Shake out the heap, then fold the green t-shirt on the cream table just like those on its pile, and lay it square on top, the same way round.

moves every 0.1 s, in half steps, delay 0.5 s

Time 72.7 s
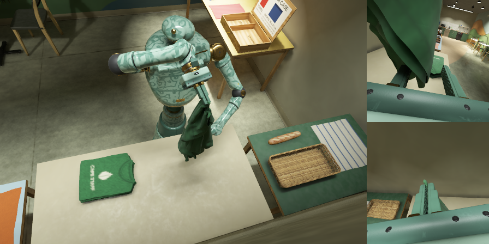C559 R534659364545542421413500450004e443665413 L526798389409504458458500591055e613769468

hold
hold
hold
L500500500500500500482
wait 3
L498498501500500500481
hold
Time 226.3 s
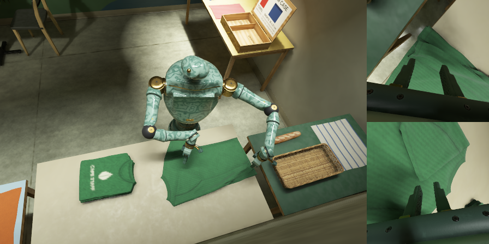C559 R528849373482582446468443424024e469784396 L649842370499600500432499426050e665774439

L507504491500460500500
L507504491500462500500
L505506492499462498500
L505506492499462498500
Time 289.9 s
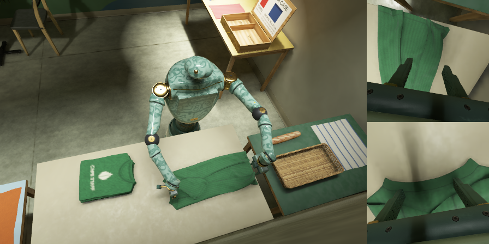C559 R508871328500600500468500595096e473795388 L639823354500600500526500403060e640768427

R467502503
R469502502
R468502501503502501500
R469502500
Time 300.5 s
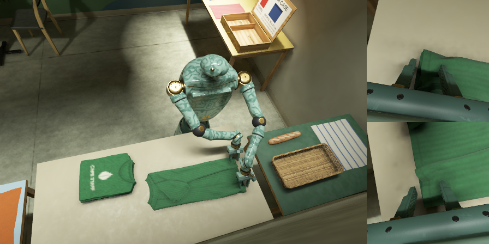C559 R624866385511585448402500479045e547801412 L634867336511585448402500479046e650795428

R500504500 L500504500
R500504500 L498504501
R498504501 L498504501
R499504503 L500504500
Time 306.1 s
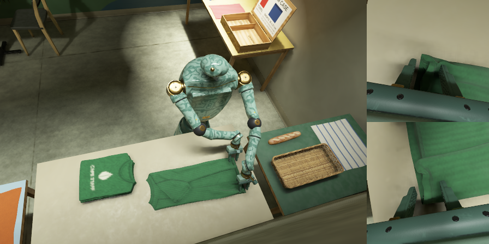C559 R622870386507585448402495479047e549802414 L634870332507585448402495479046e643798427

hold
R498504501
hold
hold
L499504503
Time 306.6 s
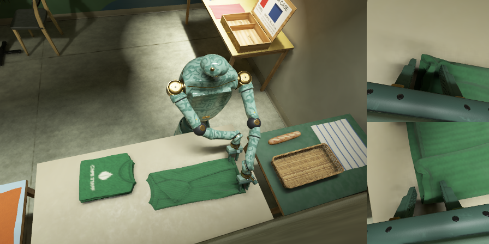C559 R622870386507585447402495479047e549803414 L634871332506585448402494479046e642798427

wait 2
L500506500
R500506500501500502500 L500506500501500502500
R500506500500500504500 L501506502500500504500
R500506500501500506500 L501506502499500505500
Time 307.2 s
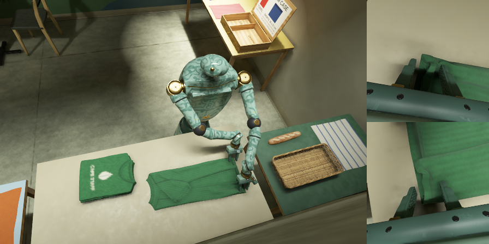C559 R622870386507585447402495479046e549803414 L634871332506585448402494479046e643798427

R500506500500500507500 L501508502499500505500
R500508500500500507500 L501508502499500505500
R500508500500500507500 L501508502501500506500
R498508501
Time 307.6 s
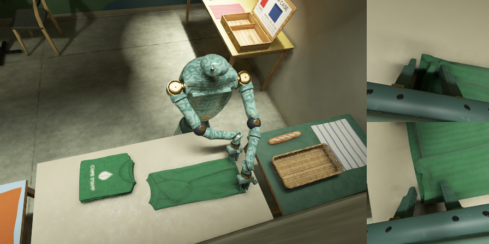C559 R622870386506585447402494479046e550803414 L634871332506585448402494479046e642798427

R498506501
L501508502
hold
hold
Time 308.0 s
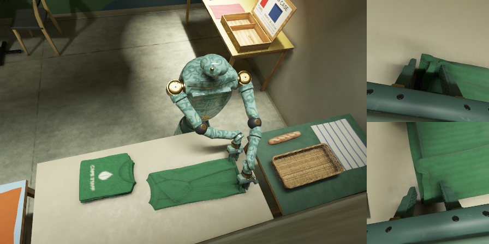C559 R622870386503584446403490479046e552802416 L634871332503584446403490479046e644799428

R498506501503500501497 L501508502500500500497
R497508499502500499500 L498508501501500497500
R495506499501500497496 L496508500501500497496
R495506499502500496500 L493508500502500499500
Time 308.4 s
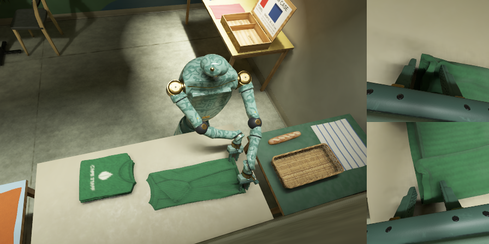C559 R622870386502584446403489479046e552802416 L634871332502585447403489479046e644799428

R493506497502500499496 L491506501502500499495
R492506498 L490506499
R491506496501502502496 L493506500501500502496
R491506496 L494506501
R491506496499500503497 L496506500501500502497
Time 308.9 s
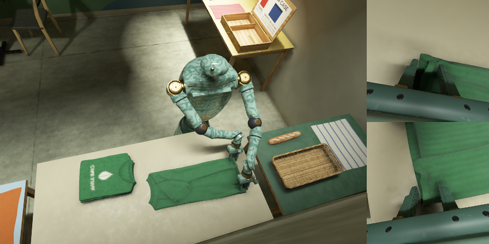C559 R622870386503584446403490479039e551802416 L634871332504584447403491479040e644799428

L496506500501500502500
R493506497499500503497
hold
L498508501
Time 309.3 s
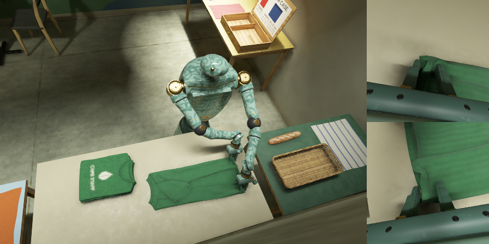C559 R622870386504585447403492479032e550803415 L633871331504585447403491479031e643799427

hold
hold
hold
R496506498501502502503
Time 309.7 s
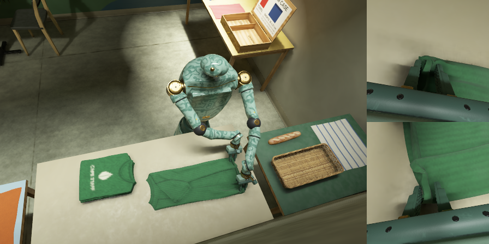C559 R621870386503584446403490479026e549803414 L632871331503585447403490479028e642799427

R496506498501502502497 L498508501501500502496
R497504499502500503500 L496506500500500504500
R496504498500500507496 L497506499499500505496
R496504498500500507500 L496504500500500507500
R495504499500500507496 L496504500500500507496
R493504497500500507500 L496504500500500507500
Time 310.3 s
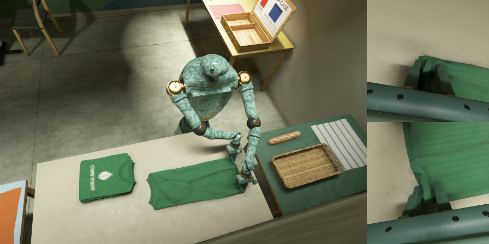C559 R620870386503584446403490479029e550803414 L632871331503585447403490479028e642799427

R492504498498500508495 L496504500500500507496
R492504498498500508500 L493506500500500507500
R493504500500500507497 L493506500499500505496
R492504498 L491506501499500505500
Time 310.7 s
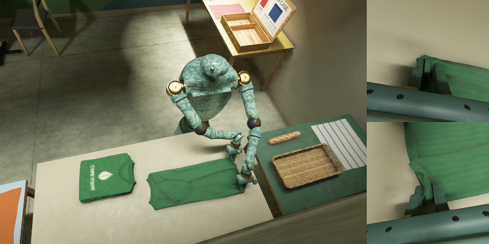C559 R620870386500584446403486479021e551802415 L632871331500584446403486479020e643799427

R492504498500500504495 L494504501
R493504497499500503495
hold
L498506501
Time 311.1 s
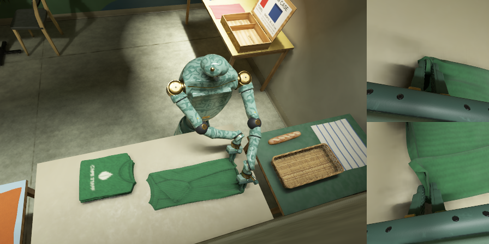C559 R619870385496583445404481479013e552802417 L631871331496584445404481479013e644800428

R497504499
R497504499501502502490
hold
hold
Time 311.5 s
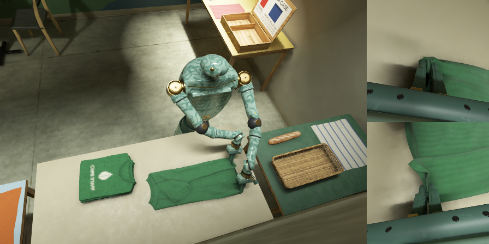C559 R618870385494583445405479479006e553802417 L630871331494583444405479479009e644800428

L498504501
hold
hold
hold
L498506501
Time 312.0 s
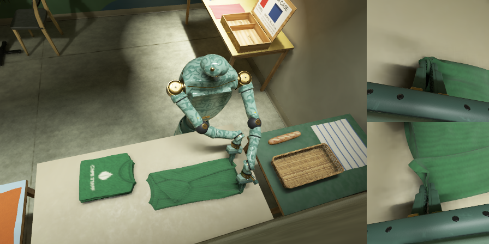C559 R618870385493583444405478480005e553802417 L630871331494583444405479479009e644800428

hold
R498504501
hold
hold
L498504501
R500504500502500499500
hold
hold
hold
L498506501
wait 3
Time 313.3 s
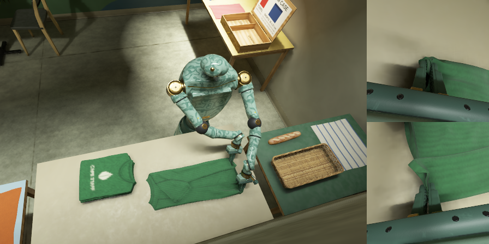C559 R618870385493583445405478480005e553802417 L630871331494583445405479479009e644800428

hold
L498504501
hold
hold
hold
hold
L498506501
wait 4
L500504500
hold
hold
L498506501
hold
L498504501
hold
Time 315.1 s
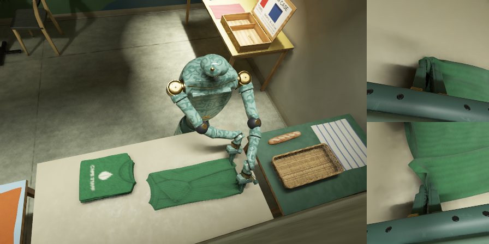C559 R618870385493583445405478480005e553802417 L630871331494583445405479479009e644800428

hold
L498506501
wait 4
L498504501
hold
hold
hold
L498506501
R498502501
hold
hold
R497498499 L497500502
R495490499501500497500 L494492501501502497500
R489476497501500495500 L489476497503502493500
R484460496501500490500 L484460496504500491495
R478448495502500487500 L479446496502500487500
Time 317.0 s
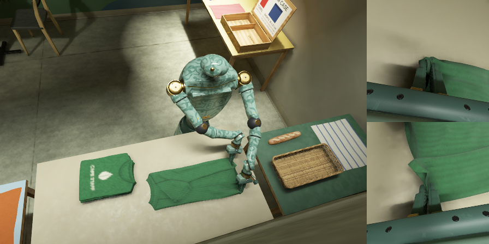C559 R618869385493583445405478480005e553802417 L630871331494583444405479479009e644800428

R476442496503500486500 L477442497503502486500
R478440495505500485500 L476440496503502486500
R477440493505502485500 L475440494502500485500
R475440494502502485500 L474440495504500484500
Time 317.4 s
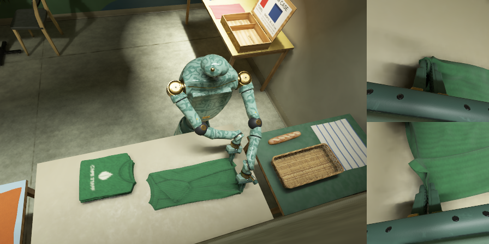C559 R617867385495583445404481479005e550802414 L629869331495584445404481479008e645799428

R475440494502500485500 L475438497504500484500
R475440494502500485500 L475438497504500484500
R474442495505502485500 L474440495502500485500
R474440495505502485500 L474442495502500485500
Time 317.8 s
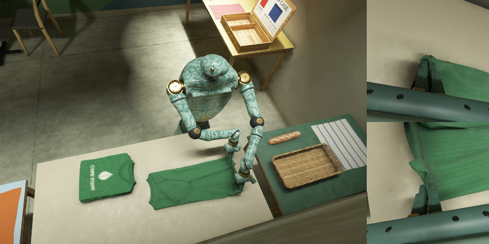C559 R613855384504585447403491478005e539798405 L624857329503585447403490480004e645791425

R473440493503500486500 L474442495502500485500
R473442493503500486500 L472440496504500484500
R473444493503500486500 L471442494505500485500
R475448494502500487500 L474448495503500486500
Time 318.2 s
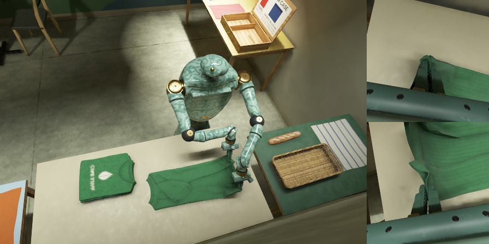C559 R607843383513585449402502478005e528793398 L619844328513585449402502479004e640783421

R478454495503500489500 L478454495502500487500
R485468498502502492500 L485466498
R490480499501502495500 L490480499500500496500
L497490499
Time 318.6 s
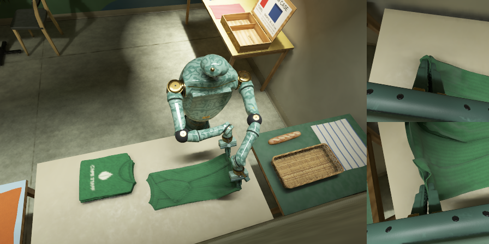C559 R602832381521584451403512479005e518788394 L614834327520584450403512480004e632775419

R500496500
hold
hold
hold
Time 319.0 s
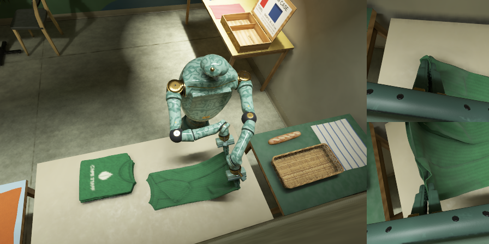C559 R597821380529583452404521479005e510784392 L608823326528583453404521480004e622770418

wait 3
B500495500
B500487500
B499477500
B499468500
B499459500
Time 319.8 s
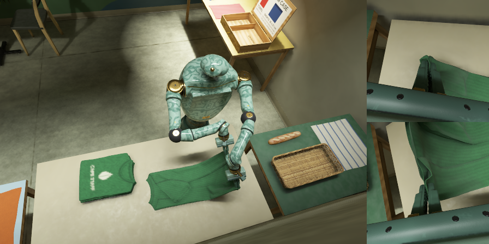C559 R596820380529583452405522480005e509784392 L608821326529583452404522480004e621769418

B499453499
B499448499
B499444500
B499442500
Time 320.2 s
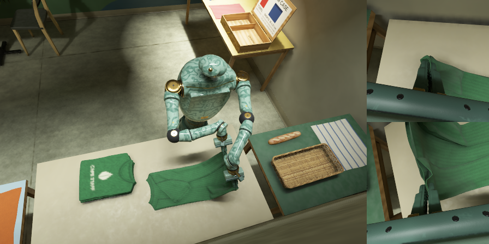C559 R592820379529583452404522480005e504784391 L603822325529583452404522480004e616769417

B499441500
B498443499
B498447499
B499452500
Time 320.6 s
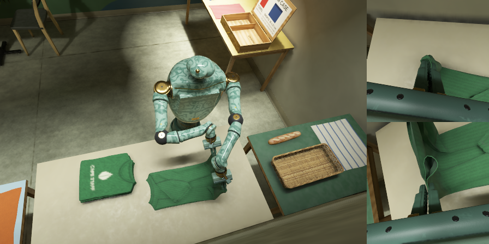C559 R572820375529583452404522480005e485784387 L584822321529583452404522480004e597769413

B499458500
B499466500
B500475500
B500485500
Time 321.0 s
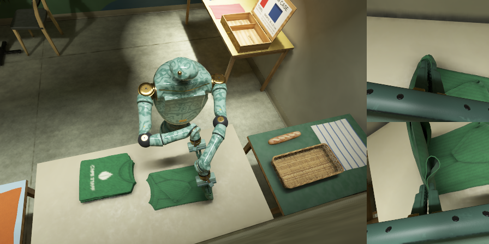C559 R548820370529583453405522480005e462784382 L560822315529583452404522480004e573769408

hold
hold
hold
hold
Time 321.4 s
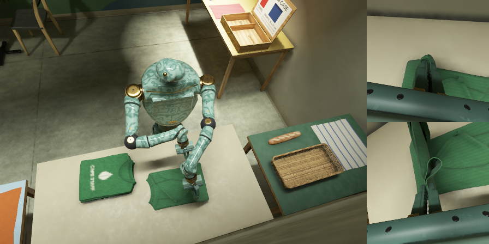C559 R530820366529583453405522480005e444784378 L542822312529583452404522480004e555769404

hold
hold
hold
hold
